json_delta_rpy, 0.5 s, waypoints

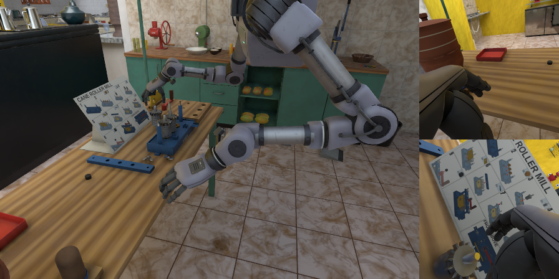R 491 -446 155, 6 -20 -98, 96 27 0, 80, tips 15 -1 124, 25 94 125, 5 95 126, -11 40 66, -27 37 59. L 259 279 175, 25 -35 -90, -91 -39 -10, 96, tips 15 12 123, 26 -105 124, 5 -106 125, -16 -106 122, -40 -102 103. Base. Camera 175 870 645, 1 -88 -48, -100 -2 1

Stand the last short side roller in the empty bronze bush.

{"right": {"position": {"x": -1.5, "y": 3.0, "z": -58.1}, "rotation": {"roll": -0.2, "pitch": -0.2, "yaw": -1.8}, "thumb": {"thumb_x": 0.1, "thumb_y": -0.1, "thumb_z": 0.0}, "index": {"index_x": -0.4, "index_y": 0.2, "index_z": 0.0}, "middle": {"middle_x": 0.0, "middle_y": 0.2, "middle_z": 0.0}, "ring": {"ring_x": -0.2, "ring_y": -0.2, "ring_z": -0.6}, "little": {"little_x": -0.2, "little_y": -0.1, "little_z": 0.1}}, "left": {"position": {"x": 0.0, "y": 0.1, "z": 0.0}, "thumb": {"thumb_x": 0.0, "thumb_y": -0.1, "thumb_z": 0.0}}, "base": {"forward": 0.1, "left": -0.1, "turn_left": 0.0}}
